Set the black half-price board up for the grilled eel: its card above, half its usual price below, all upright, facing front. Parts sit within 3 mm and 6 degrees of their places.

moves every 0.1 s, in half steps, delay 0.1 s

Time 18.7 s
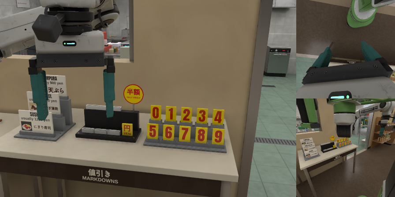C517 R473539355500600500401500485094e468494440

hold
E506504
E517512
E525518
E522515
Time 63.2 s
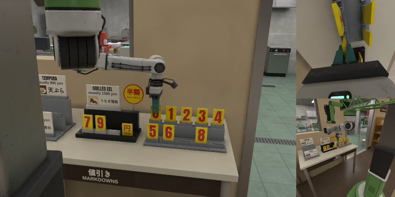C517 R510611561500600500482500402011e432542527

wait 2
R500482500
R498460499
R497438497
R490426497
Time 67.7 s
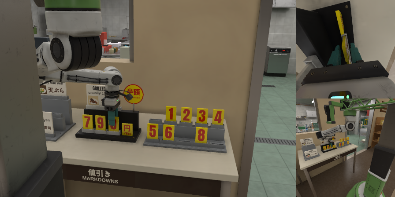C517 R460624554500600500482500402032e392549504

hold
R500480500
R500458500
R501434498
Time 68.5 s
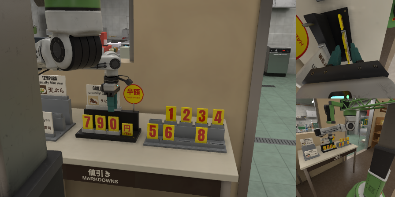C517 R459604552500600500482500402032e389540504

R495410452e476464483
R494420444e477488478
R494432438e475496474
R493454440e479508475
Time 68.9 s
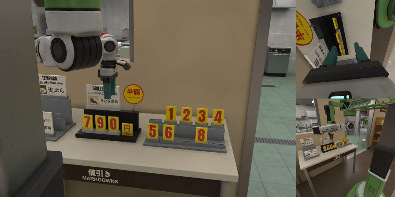C517 R458584540500600501482501402060e382532499

R493478445e487514479
R497514459e488506483
R497538472e490490487
R499544486e492498491
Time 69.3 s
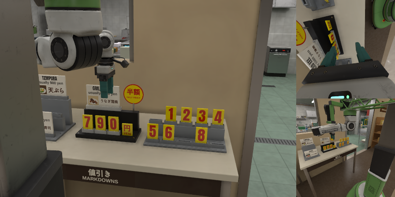C517 R457584531500600501482501402060e380534495

R499536494
R500522497
hold
R500500500
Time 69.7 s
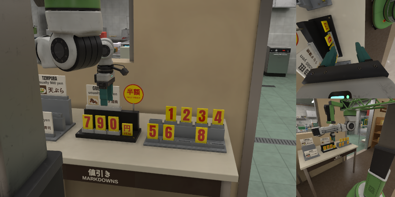C517 R457590530500600500482500402060e379535494

hold
hold
hold
hold
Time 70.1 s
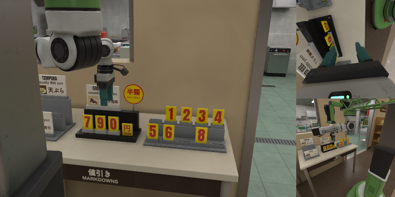C517 R457590530500600500482500402060e379535494

hold
hold
hold
hold
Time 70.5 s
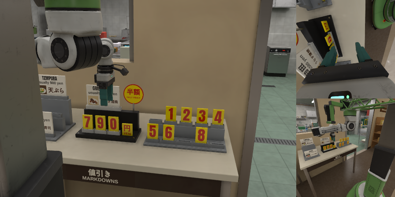C517 R457590530500600500482500402060e379535494

done
